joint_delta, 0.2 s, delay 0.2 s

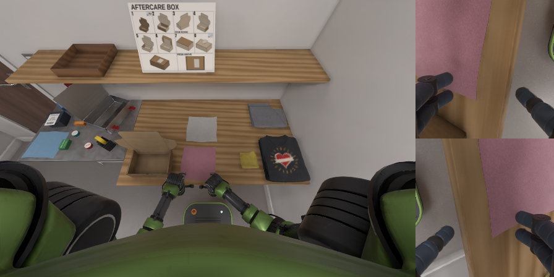R joints -47 -16 93 6 -82 46, 313 -35 13, 52 -1 -85, 85 0 52, 73, tips 0 -46 145, 12 44 147, -12 44 147. L joints -16 -25 100 3 -84 16, 314 167 15, 49 0 -87, -87 0 -49, 75, tips 0 46 146, 12 -46 147, -12 -45 147. Torso joints 786. Base. Head 0 60. Camera 98 1 975, 50 0 -87, 0 -100 0

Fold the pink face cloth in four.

R500515447506536494501t500500500i500500500m500500500 L499514448502536501501t500500500i500500500 B500500500 E499500
